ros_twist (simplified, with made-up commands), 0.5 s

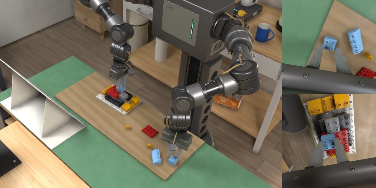R 454 -68 90, 0 0 -100, 100 9 0, 25. L 566 371 62, 0 0 -100, 25 -97 0, 29. Base. Camera 1321 879 1172, -55 -51 -66, -70 71 3

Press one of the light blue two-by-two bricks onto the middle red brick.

right_twist: {linear: {x: 0.000, y: 0.000, z: 0.014}, angular: {x: 0.00, y: 0.00, z: 0.00}}
right_gripper: {position: 0.000}
left_twist: {linear: {x: 0.000, y: 0.000, z: 0.000}, angular: {x: 0.00, y: 0.00, z: 0.00}}
left_gripper: {position: 0.029}
cmd_vel: {linear: {x: 0.000, y: 0.000}, angular: {z: 0.000}}
